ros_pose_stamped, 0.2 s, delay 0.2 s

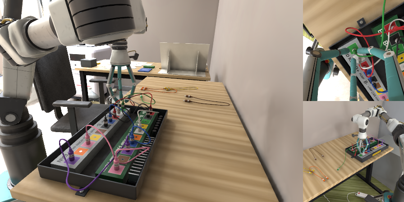R 406 -212 81, 1 0 -100, -20 -98 0, 23, tips 0 -18 200, 15 9 199, -16 9 200. Base. Camera 187 -887 346, 44 82 -36, 89 -46 2
pose: {position: {x: 0.4065, y: -0.2124, z: 0.0814}, orientation: {x: 0.995, y: -0.102, z: 0.003, w: 0.001}}
gripper: {position: 0.0230}
thumb: {thumb_x: 0.0000, thumb_y: -0.0181, thumb_z: 0.1999}
index: {index_x: 0.0152, index_y: 0.0088, index_z: 0.1992}
middle: {middle_x: -0.0157, middle_y: 0.0089, middle_z: 0.1997}
base: {forward: 0.0000, left: 0.0000, turn_left: 0.000}

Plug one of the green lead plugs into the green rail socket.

pose: {position: {x: 0.4095, y: -0.2164, z: 0.0794}, orientation: {x: 0.995, y: -0.102, z: -0.001, w: 0.000}}
gripper: {position: 0.0138}
thumb: {thumb_x: 0.0000, thumb_y: -0.0121, thumb_z: 0.1999}
index: {index_x: 0.0112, index_y: 0.0068, index_z: 0.2002}
middle: {middle_x: -0.0107, middle_y: 0.0059, middle_z: 0.1997}
